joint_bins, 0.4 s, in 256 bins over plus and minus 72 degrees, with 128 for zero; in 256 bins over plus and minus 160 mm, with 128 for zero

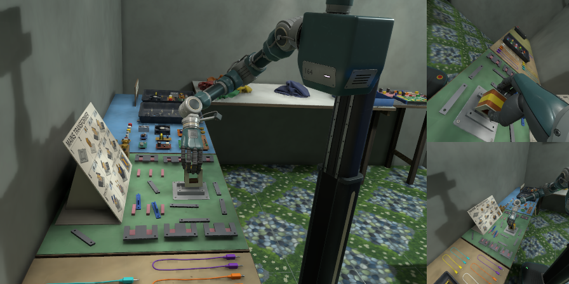R joints -13 59 -15 103 94 -51 -73, 354 -253 93, 4 8 -100, 32 94 9, 42, tips 15 18 124, 21 75 126, 4 75 125, -13 74 121, -27 71 109. Torso joints 869. Base. Camera 897 803 644, -47 -81 -35, -88 48 7

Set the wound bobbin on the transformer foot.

126 128 129 129 127 131 127 70 128 128 128 128 128 128 128 128 128 128 128 128 128 128 128 128 128 128 128
